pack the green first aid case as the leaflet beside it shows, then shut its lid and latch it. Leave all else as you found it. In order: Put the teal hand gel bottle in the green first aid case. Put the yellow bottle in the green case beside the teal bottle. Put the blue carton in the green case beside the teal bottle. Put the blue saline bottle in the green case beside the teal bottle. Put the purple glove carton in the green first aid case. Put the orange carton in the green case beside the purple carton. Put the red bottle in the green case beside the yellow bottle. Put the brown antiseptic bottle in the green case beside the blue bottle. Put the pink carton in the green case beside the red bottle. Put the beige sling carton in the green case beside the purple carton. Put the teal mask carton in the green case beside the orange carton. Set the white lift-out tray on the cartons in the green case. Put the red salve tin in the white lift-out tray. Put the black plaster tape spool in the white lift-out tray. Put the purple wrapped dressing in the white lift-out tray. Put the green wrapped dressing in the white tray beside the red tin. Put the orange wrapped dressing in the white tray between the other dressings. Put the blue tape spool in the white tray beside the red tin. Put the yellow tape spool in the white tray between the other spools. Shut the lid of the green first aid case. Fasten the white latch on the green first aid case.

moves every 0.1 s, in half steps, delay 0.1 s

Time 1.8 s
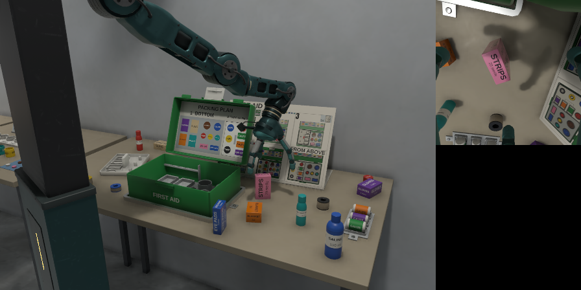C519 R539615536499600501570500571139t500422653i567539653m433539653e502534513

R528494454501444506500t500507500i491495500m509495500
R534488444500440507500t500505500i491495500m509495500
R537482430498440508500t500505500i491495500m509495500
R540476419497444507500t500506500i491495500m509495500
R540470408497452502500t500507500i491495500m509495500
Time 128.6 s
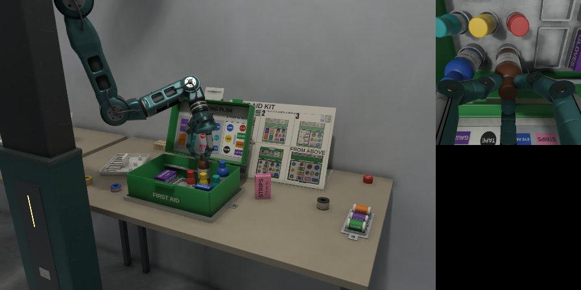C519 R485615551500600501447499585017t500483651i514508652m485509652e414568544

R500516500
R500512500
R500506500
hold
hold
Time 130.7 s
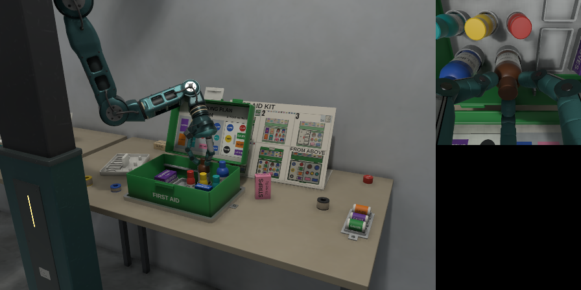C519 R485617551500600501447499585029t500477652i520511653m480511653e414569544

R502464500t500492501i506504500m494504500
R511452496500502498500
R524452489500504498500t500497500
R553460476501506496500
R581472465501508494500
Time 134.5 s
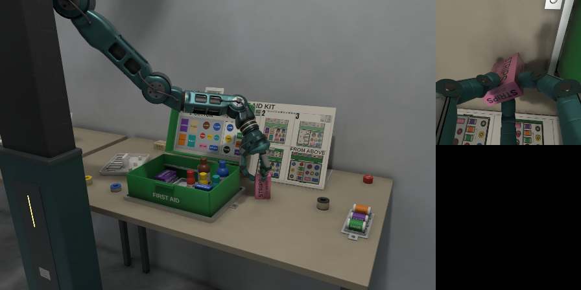C519 R531626534514599501447507584025t500480652i518511652m482511652e451551543

hold
hold
R500482500
R498464500
R491446498500506500500
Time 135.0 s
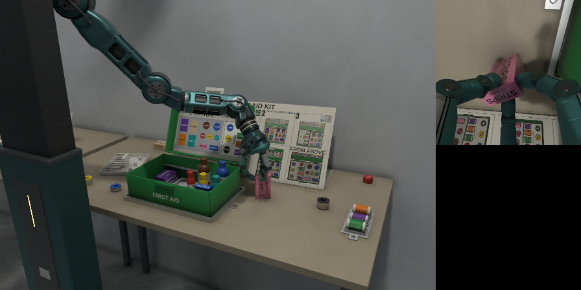C519 R532623534515599500447507584025t500480652i518510652m482511652e449552543

R478434492498514500500
R456420484498528500500
R431416478498538498500
R412422475498540500500
R398434476498538502500
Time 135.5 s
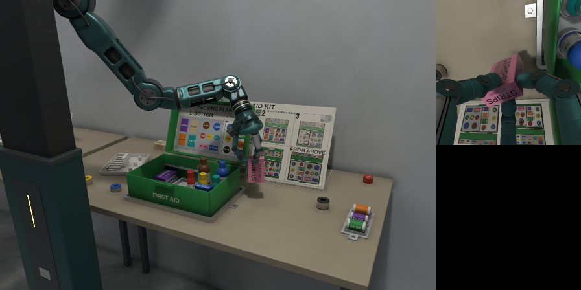C519 R521604530516599496466509594025t500480652i518510652m482511652e439559542

R389448480499532504500
R383464485499526504500
R378478488499520504500
R376490488499518504500
R378500490497514505500
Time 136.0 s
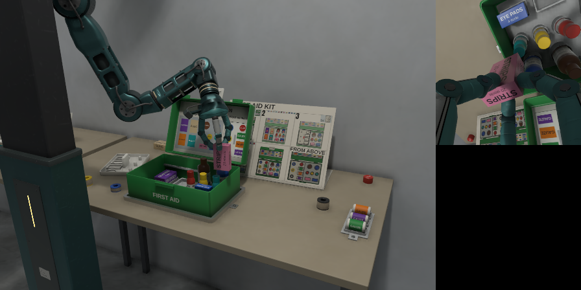C519 R492594526513599492489509599025t500480652i518510652m482511652e421567540

R384510491497508505500
R405520493499506504500
R432530494498506502500
R465548496
R487564498
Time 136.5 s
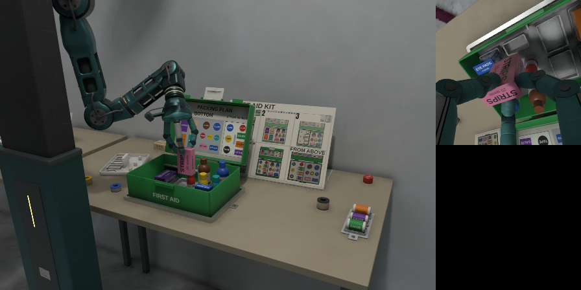C519 R467598524510599490496511599025t500480652i518510652m482511652e401570538

R500566500500500502500
R500558500
R500546500
R500536500
R500520500
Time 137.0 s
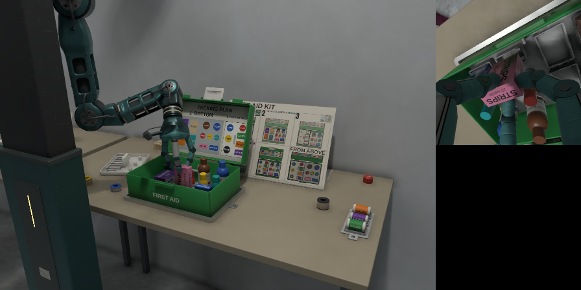C519 R467613524509599490496511599025t500480652i518510652m482511652e397570537

hold
hold
hold
R500514502
R500528502
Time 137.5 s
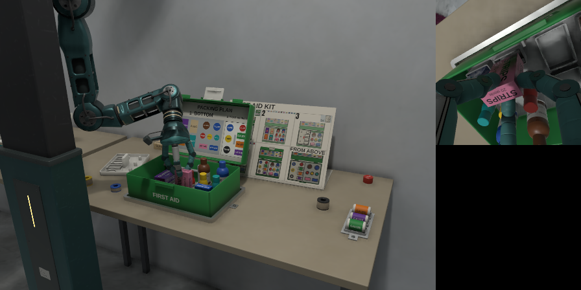C519 R467616524509599490496511599025t500480652i518510652m482511652e396570537

R500532502
R500528500
R500524500
R500520500
R500514500
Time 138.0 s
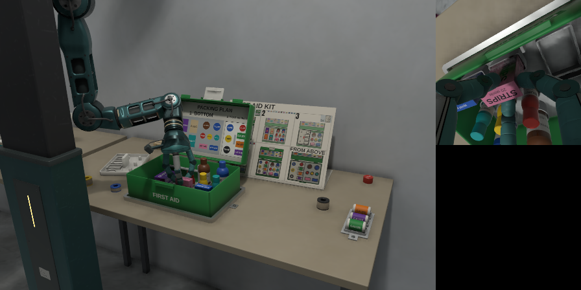C519 R467623524509599490496511599025t500480652i518510652m482511652e396570537

R500510500
R500506500
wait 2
R500500500
Rt500506497i492496496m508495496
Rt500502499i497498499m503498499
Rt500499500i501500500m499500500
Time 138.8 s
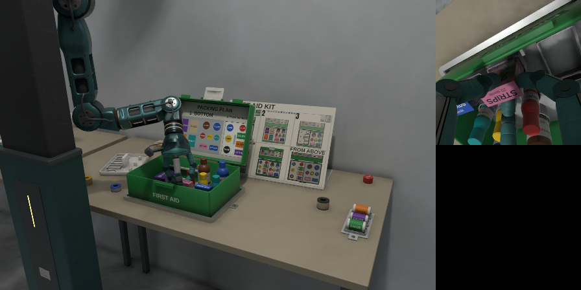C519 R467624524509599490496511599025t500480652i518510652m481511652e396570537

Rt500499500i501501500m499501500
Rt500498500i502501500m498501500
Rt500498500i502501500m498501500
Rt500496500i503502500m497502500
hold
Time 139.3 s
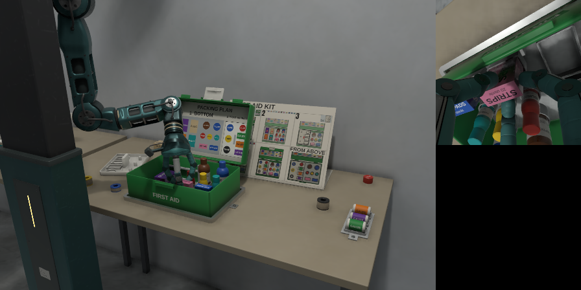C519 R467624524509599490496511599032t500476652i521512652m478512653e396570537

hold
Rt500499500
hold
hold
R500482500t500495500i505503500m496502500
R498462500500498500500t500489500i510506500m491505500
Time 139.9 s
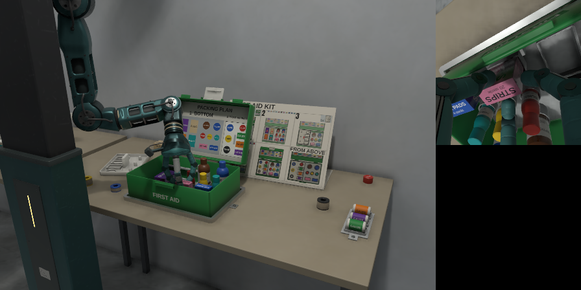C519 R467623524509599490496511599038t500473653i523513652m476514653e396570537

R497444505500496500500t500484500i514508500m487508500
R492440512498490500500t500485500i513508500m487507500
R483450530497474505500
R472466548496458509500
R463482562494444511500t500499500
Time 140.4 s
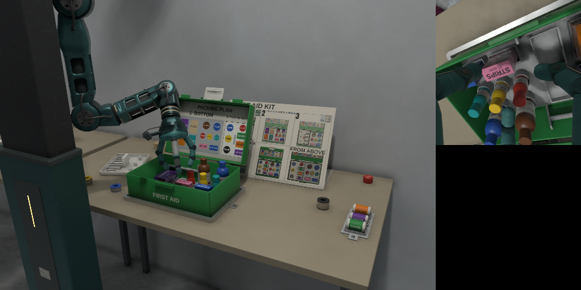C519 R464610530508599489478512597073t500455653i538522653m462522653e393570536

R460490568495436515500
R458496573497432517500
R459498577497430519500
R457498587499430516500
R451498598503434516500
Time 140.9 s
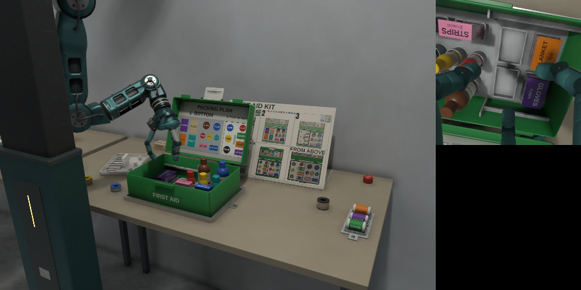C519 R453609549501599488426509566074t500455653i539523652m461522653e387570531

R435504601505446517500
R423510600503456516500
R421510600504466511500
R422506606505470507500
R427504611505462503500
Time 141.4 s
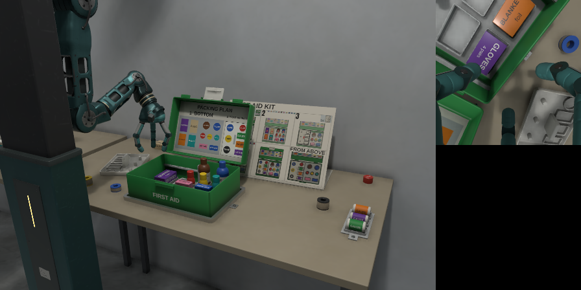C519 R434610575496599489405500532074t500455653i539523652m461522653e393570530

R432504614502450500500
R446504614502440500500
R460504615506434497500
R477506620509432496500
R491510626509430496500
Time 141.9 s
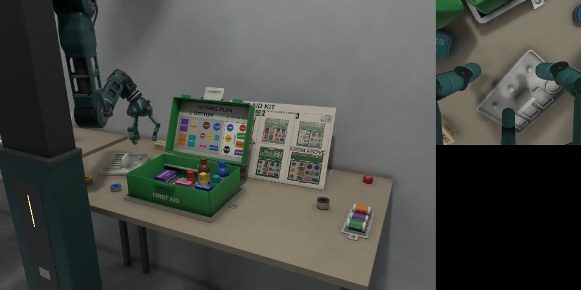C519 R421611605504599491402502479074t500455653i539523652m461522653e397570542

R504512631510434498500
R510512634508438501500
R517514635505442505500
R519518635503444508500
R522524630503450508500
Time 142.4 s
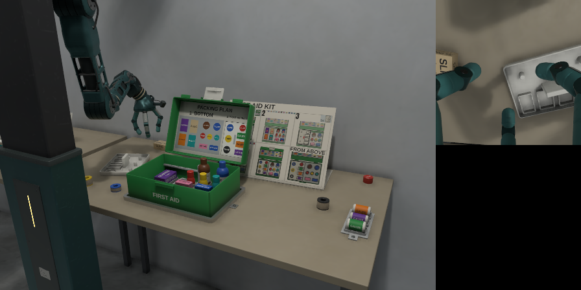C519 R423615638505600497428502431074t500455653i539523652m461522653e400567563

R523532624503456508500
R520542598505468507500
R515548570505480505500
R509548537
R507538515502498502500
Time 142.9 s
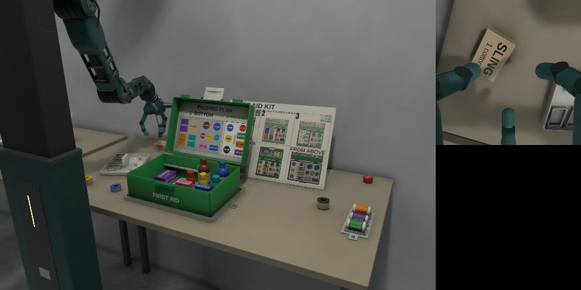C519 R426626661501600499448500414074t500455653i539523652m461522653e405558582

R504524501
hold
hold
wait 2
Rt500490500i496498500m505497500
hold
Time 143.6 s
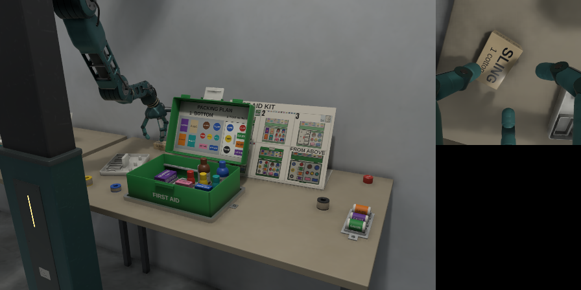C519 R427629661500600500448500414074t500455653i539523652m461522653e405557582

Rt500491500
Rt500494500i496498500m504497500
Rt500497500i496498500m504498500
Ri496498500m504498500
Ri496498500m504498500
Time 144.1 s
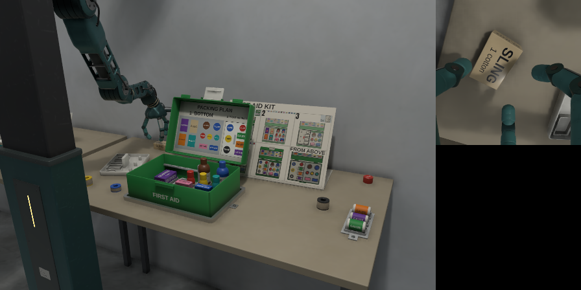C519 R427629661500600500448500414072t500443653i533519653m468519653e405557582

Ri496498500m504497500
Ri496498500
Ri496498500
hold
hold
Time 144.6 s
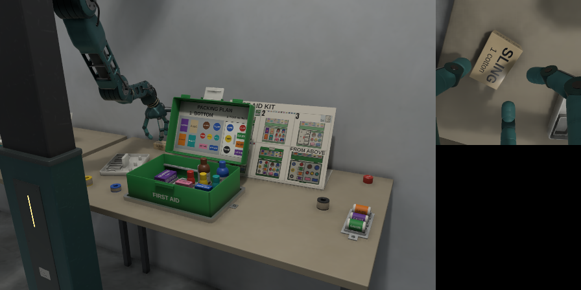C519 R427629661500600500448500414064t500443653i528516653m472516653e405557582

R508512501500502500500
R516526501500504502500
R514532501
R508532501
R502528502
